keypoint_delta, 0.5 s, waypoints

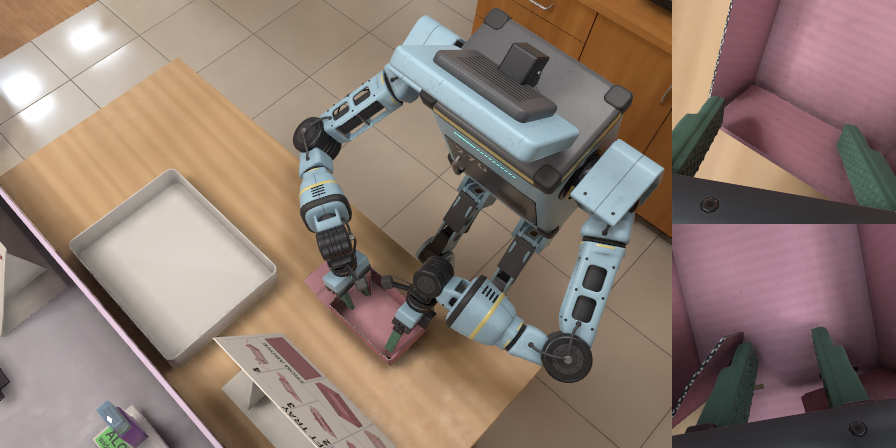R 7 1503 649, 24 94 -25, -71 0 -71, 41. L 107 1465 536, -30 91 -29, 55 42 72, 84. Base. Camera 1519, -3 87 50, 100 3 0

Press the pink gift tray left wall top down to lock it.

R501512502501500503495500497 L500515511480498473488474483 B499499500
